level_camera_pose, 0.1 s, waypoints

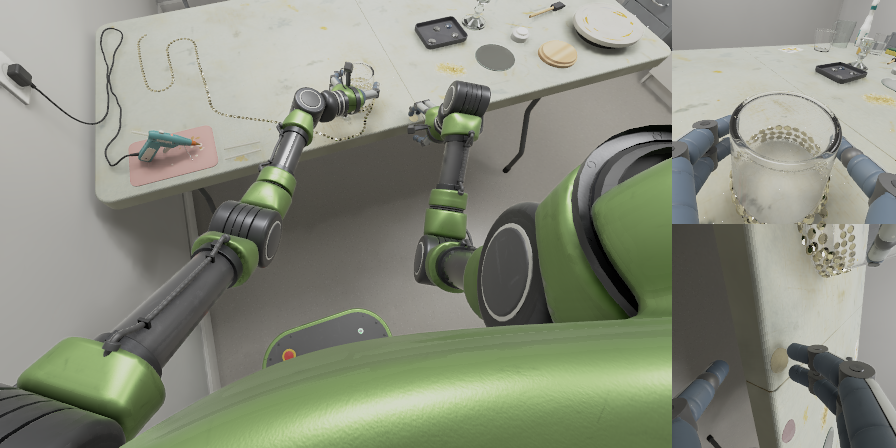R 229 663 633, -26 58 77, -18 -82 55, 56, tips 0 -62 146, 12 12 146, -12 11 147. L 61 605 708, 28 34 90, 96 0 -29, 86, tips 0 52 145, 12 -50 146, -12 -53 146. Camera 674, 0 91 41, 100 0 0
R557666408474558577482418555056t500500500i500500500m500500500 L515651427528534590596500471086t500500500i500500500m500500500

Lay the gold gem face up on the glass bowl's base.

R558666408475557578482418554057m500501500 L515651427528534590596500471072t500491500i500508500m500508500
